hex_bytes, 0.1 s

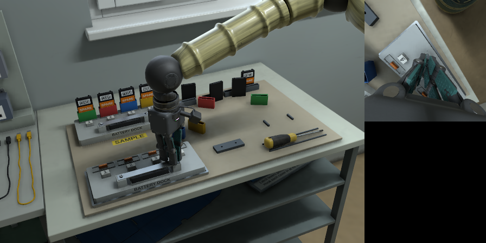R -62 589 767, -1 100 0, -53 -1 -85, 8. Base. Camera 667, -3 54 84, 100 5 0

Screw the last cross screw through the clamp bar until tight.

8067DD8007FD7FAA6FFFF800800800
